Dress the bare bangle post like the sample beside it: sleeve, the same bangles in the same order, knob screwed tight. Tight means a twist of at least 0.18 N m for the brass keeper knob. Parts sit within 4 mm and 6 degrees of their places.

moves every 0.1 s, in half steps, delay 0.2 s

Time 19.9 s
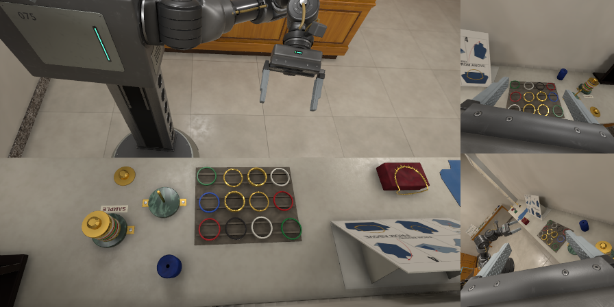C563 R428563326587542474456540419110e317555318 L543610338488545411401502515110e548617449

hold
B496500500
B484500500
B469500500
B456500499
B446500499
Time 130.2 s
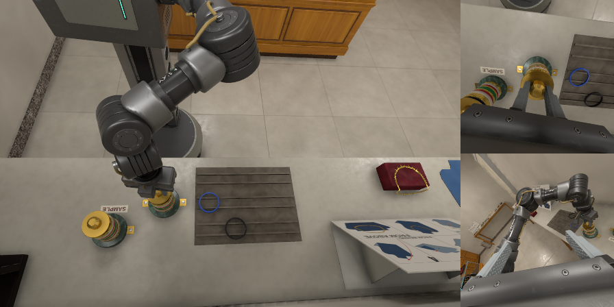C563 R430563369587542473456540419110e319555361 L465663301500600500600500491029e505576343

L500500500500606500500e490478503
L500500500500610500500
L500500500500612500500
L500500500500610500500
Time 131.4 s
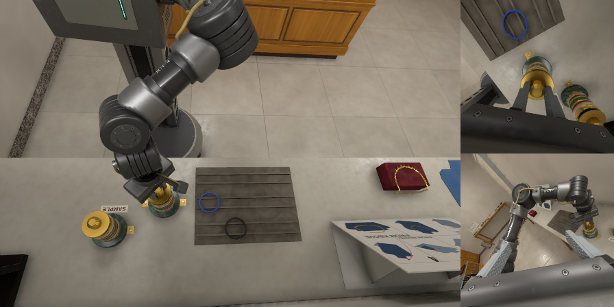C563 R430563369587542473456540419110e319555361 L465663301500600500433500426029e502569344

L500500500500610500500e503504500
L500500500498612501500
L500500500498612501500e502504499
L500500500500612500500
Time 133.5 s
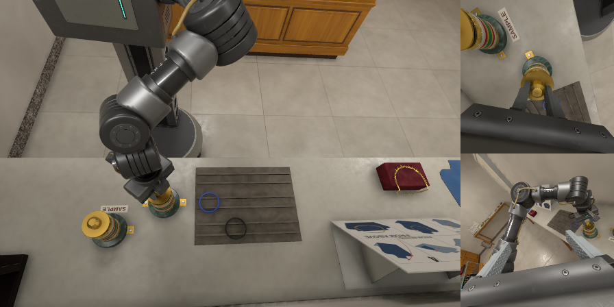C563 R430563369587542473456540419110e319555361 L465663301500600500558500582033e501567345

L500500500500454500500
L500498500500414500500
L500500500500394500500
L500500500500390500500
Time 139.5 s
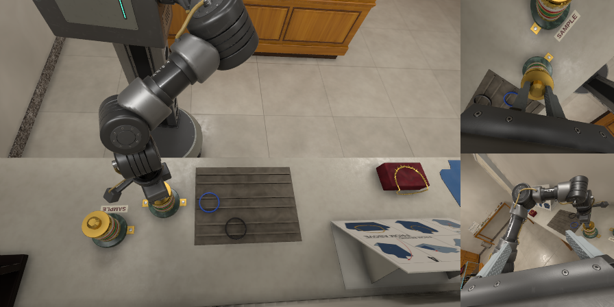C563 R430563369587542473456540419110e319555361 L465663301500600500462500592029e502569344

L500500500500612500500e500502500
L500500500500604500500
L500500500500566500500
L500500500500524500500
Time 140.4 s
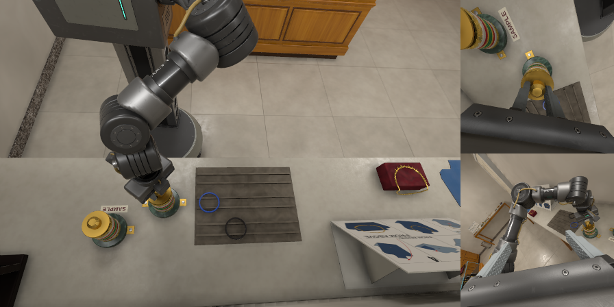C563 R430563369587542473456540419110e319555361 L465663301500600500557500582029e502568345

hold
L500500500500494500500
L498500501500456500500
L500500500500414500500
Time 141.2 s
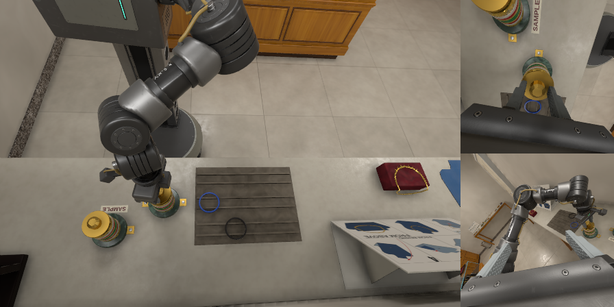C563 R430563369587542473456540419110e319555361 L465663301500600500500500600042e503571344

L498500501500388500500e504506499
L500500500500390500500
L500498500500390500500e498494501
L500500500500388500500
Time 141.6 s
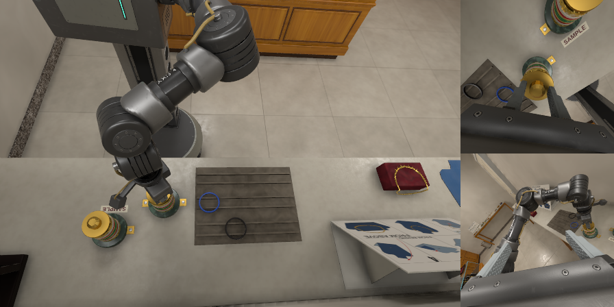C563 R430563369587542473456540419110e319555361 L465663301500600500428500569042e505575343

L500500500500388500500e496492501
L501502502500390500500
L500498500500390500500e500498500
L498500501500390500500e500500500
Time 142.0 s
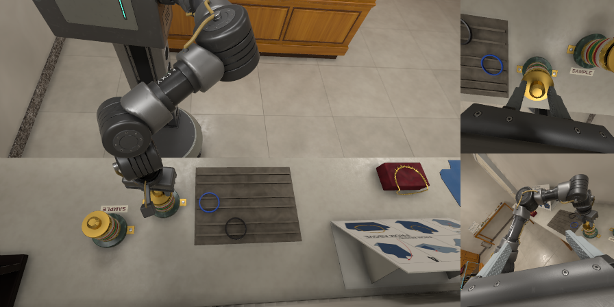C563 R430563369587542473456540419110e319555361 L465663301500600500400500496042e505575343

L500498500500388500500e498496501
L500500500500390500500e500500500
L500500500500388500500e500498500
L500500500500388500500e500500500
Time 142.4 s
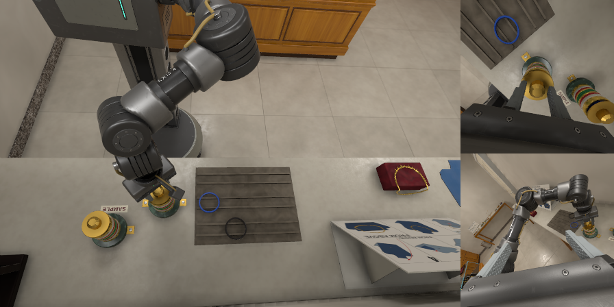C563 R430563369587542473456540419110e319555361 L465663301500600500434500425042e505575343

L501500502500390500500e499504498
L500500500500390500500e500500500
L500500500500388500500e500500500
L498498501500388500500e497498500
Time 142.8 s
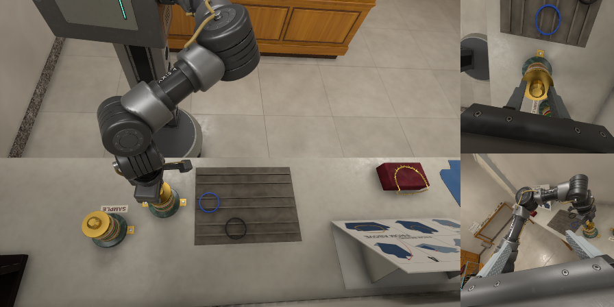C563 R430563369587542473456540419110e319555361 L465663301500600500508500400042e505575343

L498500501501388502500e500500500
L500500500501390502500e500500500
L503500500500388500500
L501500502500396500500e503512497
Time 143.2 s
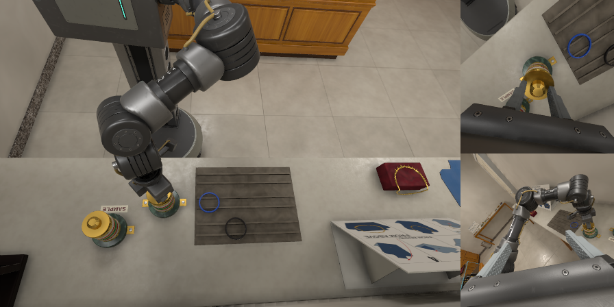C563 R430563369587542473456540419110e319555361 L465663301500600500578500437042e505574343

L500500500500434500500
hold
L498500501500496500500
L498500501500500500479
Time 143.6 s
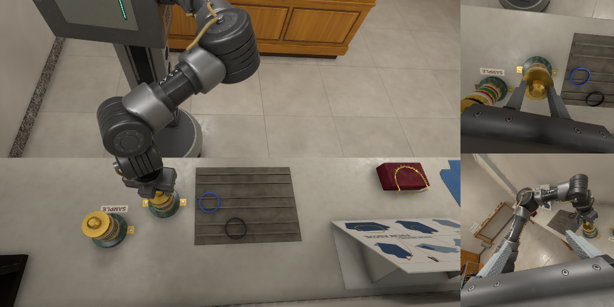C563 R430563369587542473456540419110e319555361 L465663301500600500600500491042e505576343

hold
hold
hold
L500500500500508500500
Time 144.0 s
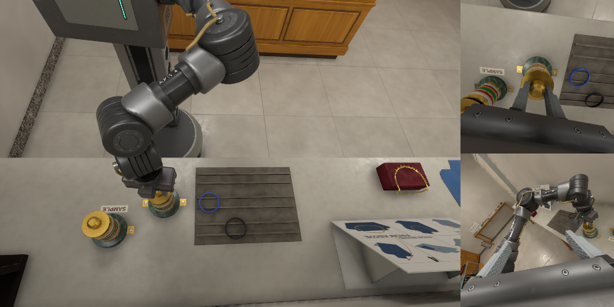C563 R430563369587542473456540419110e319555361 L465663301500600500600500492029e505576343

L500500500500544500500
L500500500500586500490
L500500500500606500500e493478504
L500500500500610500500
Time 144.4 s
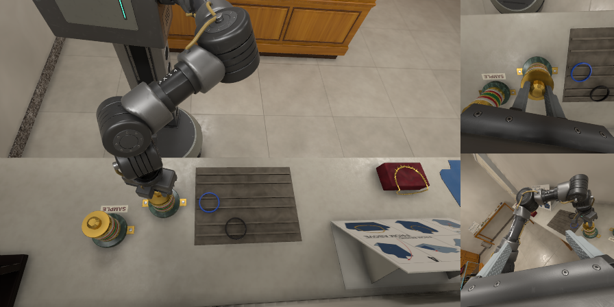C563 R430563369587542473456540419110e319555361 L465663301500600500596500471029e505576343

L500500500500612500500
L500500500500612500500e488476505
L500500500500612500500e493484504
L500500500500612500500
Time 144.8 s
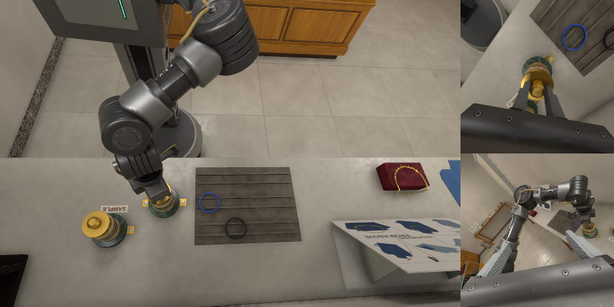C563 R430563369587542473456540419110e319555361 L465663301500600500546500411029e504572344

L500500500500610500500e500500500
L500500500500610500500
L500500500500610500500e500502500
L500500500500612500500
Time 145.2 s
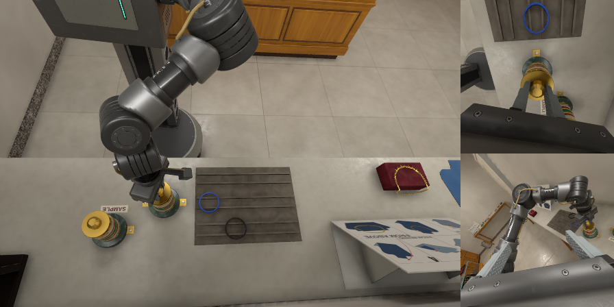C563 R430563369587542473456540419110e319555361 L465663301500600500467500406029e502569344

L500500500500612500500e503502500
L500500500498610501500
L500500500498610501500e504506499
L500500500498610501500
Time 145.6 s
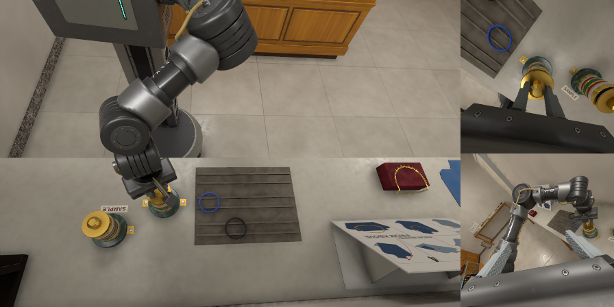C563 R430563369587542473456540419110e319555361 L465663301500600501409500458029e502569344

L500500500498610501500e502504499
L500500500500612500500
L500500500500610500500e502504499
L500500500500612500500
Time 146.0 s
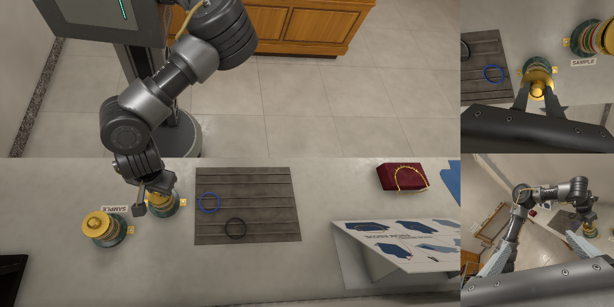C563 R430563369587542473456540419110e319555361 L465663301500600500407500536029e502569344

L500500500500612500500e503502500
L500500500500610500500e503502500
L500500500500610500500e504506499
L500500500500612500500
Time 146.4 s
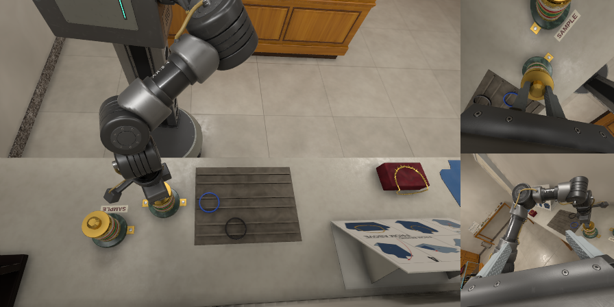C563 R430563369587542473456540419110e319555361 L465663301500600500462500592029e502569344

L500500500500612500500e500500500
L500500500500604500500
L500500500500566500500
hold
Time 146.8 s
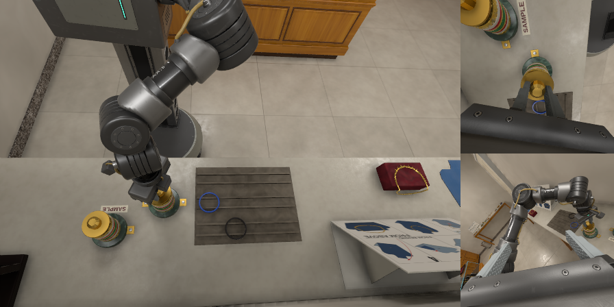C563 R430563369587542473456540419110e319555361 L465664301500600500540500592029e502569344

L500500500500504500500
hold
hold
L500500500500500500513
hold
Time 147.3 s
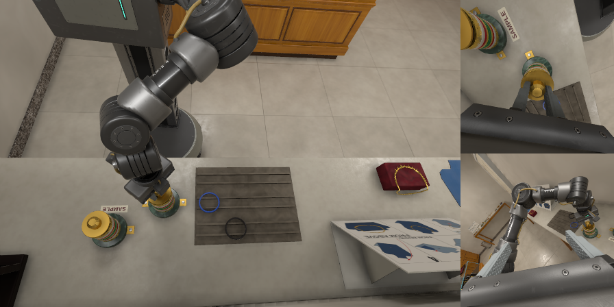C563 R430563369587542473456540419110e319555361 L465664301500600500557500582029e502568344

hold
hold
L500500500500492500500
L500500500500456500500
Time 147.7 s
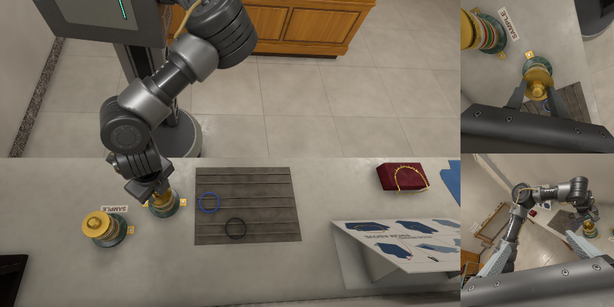C563 R430563369587542473456540419110e319555361 L465664301500600500557500582042e502568344

L500500500500416500500
L498500501500392500500
L500500500500388500500
L500500500500390500500
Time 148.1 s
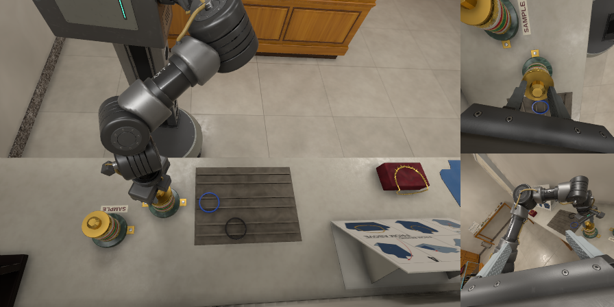C563 R430563369587542473456540419110e319555361 L465664301500600500520500598042e503570344

L500500500500390500500e509516498
L498500501500388500500e503502500
L500498500500390500500
L500498500500390500500e500500500
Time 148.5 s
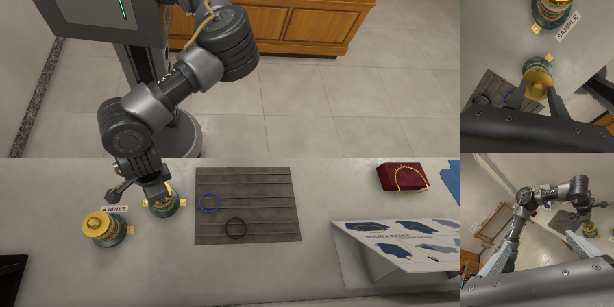C563 R430563369587542473456540419110e319555361 L465664301500600500443500582042e505575343

L500500500500388500500
L500500500500388500500e498494501
L500500500500390500500
L498498501500388500500e498492501
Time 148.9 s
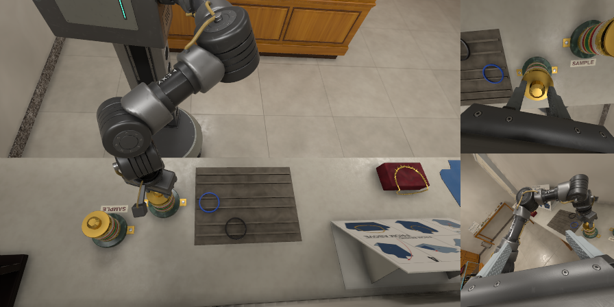C563 R430563369587542473456540419110e319555361 L465664301500600500401500516042e505576343

L501500502500388500500
L500500500500390500500e497498500
L500502500500390500500
L500498500500390500500e497498500
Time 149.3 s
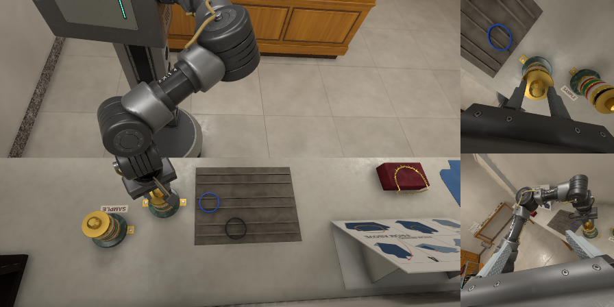C563 R430563369587542473456540419110e319554361 L465664301500600500420500440042e505575343

L500500500500388500500e497496500
L498498501500388500500e496492501
L500500503500390500500e497498500
L500500500501390502500
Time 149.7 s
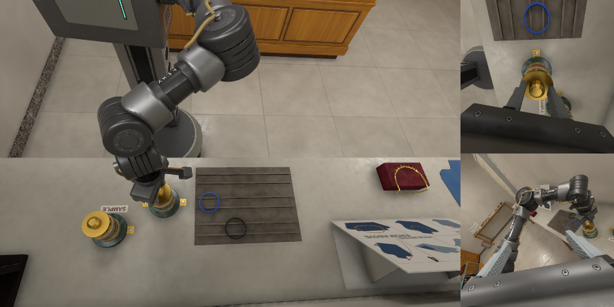C563 R430563369587542473456540419110e319555361 L465664301500600500488500401042e505575343

L502500499501390502500e499502498
L502500499500390500500e497498500
L498498501500390500500e498494501
L500500503500390500500
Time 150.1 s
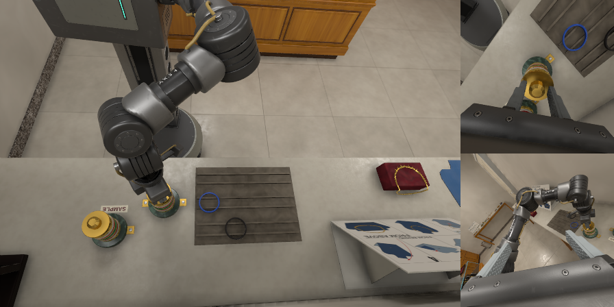C563 R430563369587542473456540419110e319555361 L465664301500600500564500423042e505575343

L500498500500396500500
L500500500500432500500
hold
L500500500500496500500
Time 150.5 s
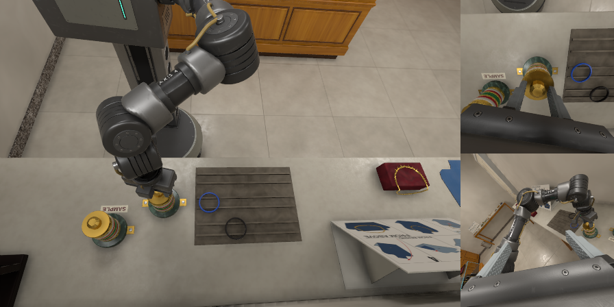C563 R430563369587542473456540419110e319555361 L465663301500600500599500487042e506577343

L500500500500500500479
hold
hold
hold
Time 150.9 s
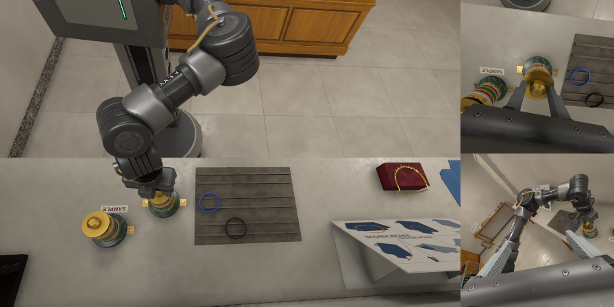C563 R430563369587542473456540419110e319555361 L465664301500600500600500492042e506577343

hold
hold
L500500500501508502500
L500500500500546500500e494484502
L500500500500586500500
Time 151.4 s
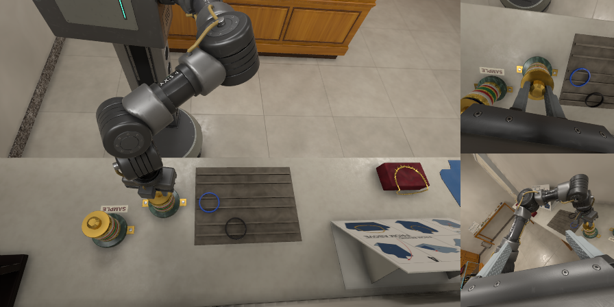C563 R430563369587542473456540419110e319555361 L465664301500600500600500492029e506577343

L500500500500606500500
L500500500500610500500
L500500500500610500500e491476505
L500500500500610500500
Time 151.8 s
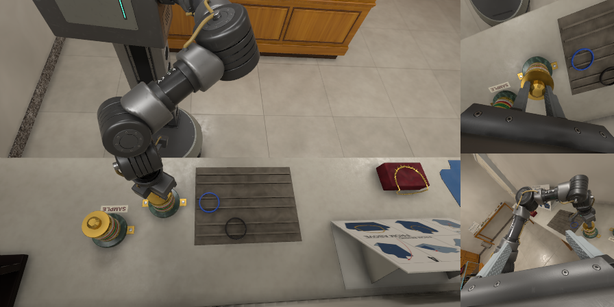C563 R430563369587542473456540419110e319555361 L465664301500600500582500443029e505574343

L500500500500610500500
L500500500500612500500e497492503
L500500500500612500500e500500500
L500500500500610500500
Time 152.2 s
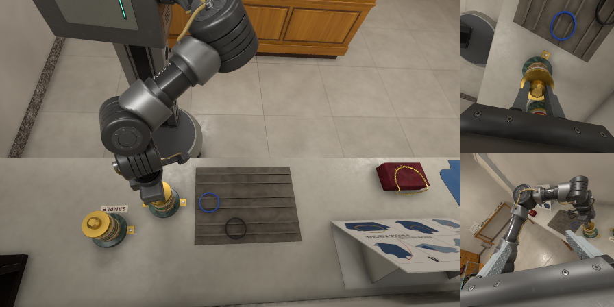C563 R430563369587542473456540419110e319555361 L465664301500600500517500402029e503570344

L500500500500610500500e500500500
L500500500498612501500
L500500500498612501500e503502500
L500500500498610501500
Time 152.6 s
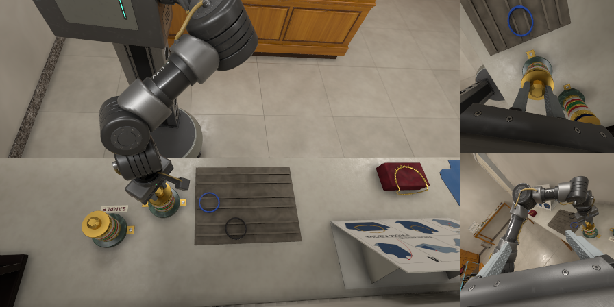C563 R430563369587542473456540419110e319555361 L465664301500600501441500419029e502570344

L500500500498610501500e503502500
L500500500498612501500e504504499
L500500500498612501500e506508498
L499500498498610501500
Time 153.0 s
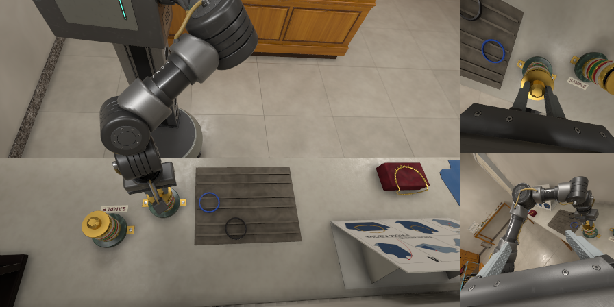C563 R430563369587542473456540419110e319555361 L465664301500600500401500487029e502569344

L499500498500610500500e500502500
L499500498500610500500
L499500498500610500500e503502500
L500500500500612500500
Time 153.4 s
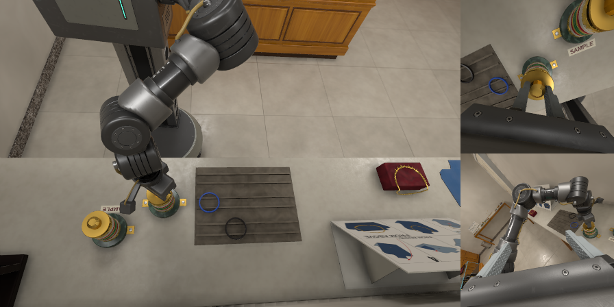C563 R430563369587542473456539419110e319555361 L465664301500600500422500563029e502570344

L500500500500612500500e503502500
L500500500500612500500
L500500500500614500500e503502500
L500500500500606500500
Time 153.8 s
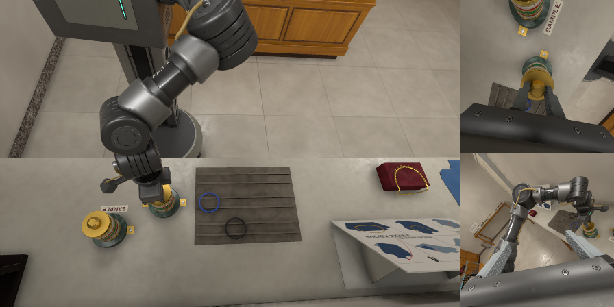C563 R430563369587542473456540419110e319555361 L465664301500600500490500600030e502569344

L500500500500568500500
L500500500500528500500
hold
hold
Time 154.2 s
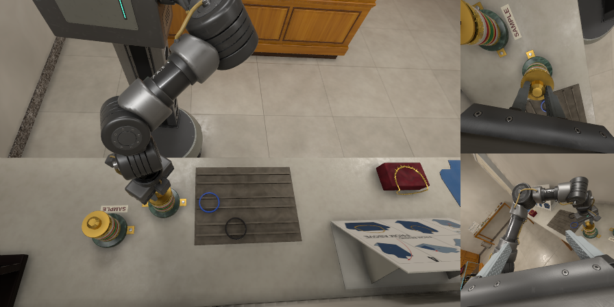C563 R430563369587542473456540419110e319555361 L465664301500600500555500584030e502569344

L500500500500528500500
L500500500500550500500
L498500501500540500500
L498500501500518500500
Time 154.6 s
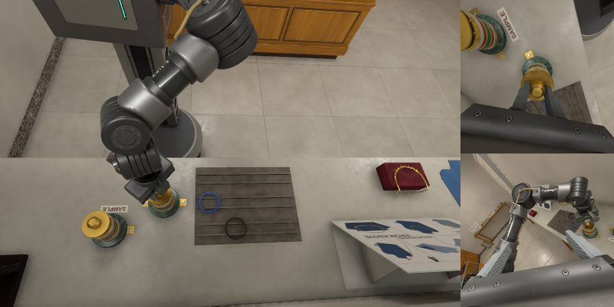C563 R430563369587542473456540419110e319555361 L465664301500600500562500578030e502568344

hold
hold
L500500500500502500523
hold
hold
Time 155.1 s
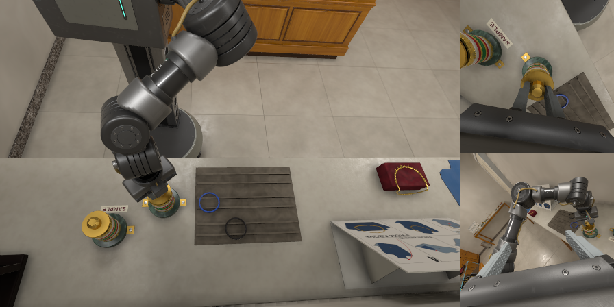C563 R430563369587542473456540419110e319555361 L465664301500600500575500566029e501567345

hold
hold
hold
L500486500
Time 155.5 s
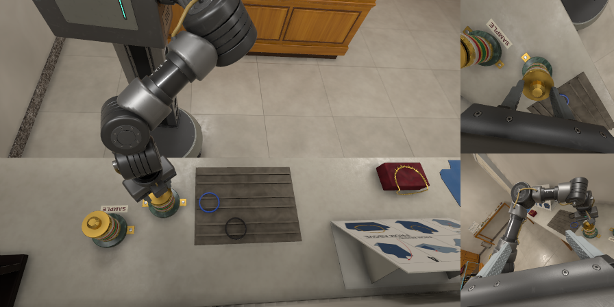C563 R430563369587542473456540419110e319555361 L465664301500600500575500566052e501567345

L500462500
L501446507498496501500
L501446520494490502500
L503454532488482505500
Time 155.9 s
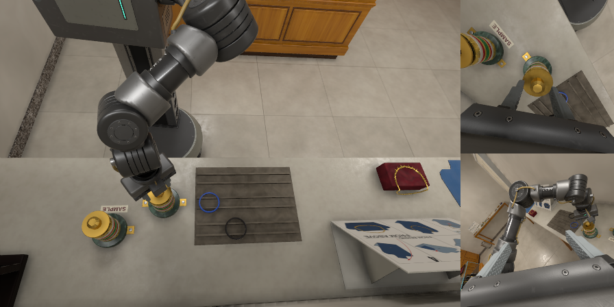C563 R430563368587542473456540419110e319555361 L465659301500600500575500566052e501565345

L506464539484474506500
L507472543479470507500
L507474546479468507500
L504476546481470508500
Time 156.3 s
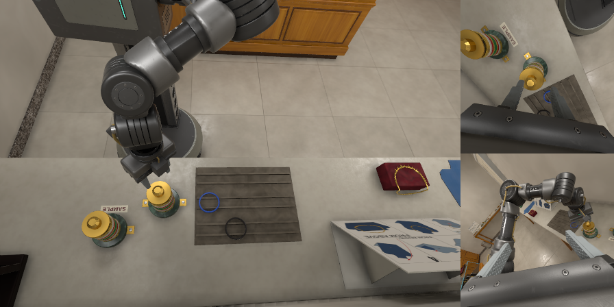C563 R430563369587542473456540419110e319555361 L466650308498599490564509576052e510559351

L503478541482474507500
L504484530488482505500
L503492513496490501500
hold
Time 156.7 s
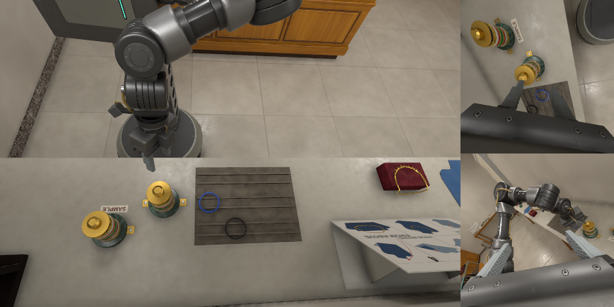C563 R430563369587542473456540419110e319555361 L466645317496597475547524585052e520556357

hold
hold
hold
hold
